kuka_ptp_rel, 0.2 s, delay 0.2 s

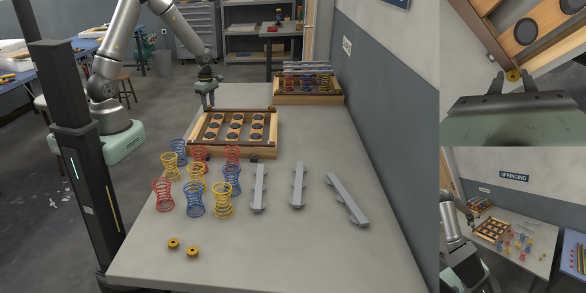R joints 23 28 -15 120 12 33 58, 395 -256 79, 1 -1 -100, -97 25 -1, 39. Torso joints 489. Base. Camera -841 -911 628, 79 39 -48, 41 -91 -6

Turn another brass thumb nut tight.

PTP_REL {A1 5.07, A2 -0.15, A3 6.04, A4 -0.03, A5 -5.13, A6 -0.15, A7 -20.82}
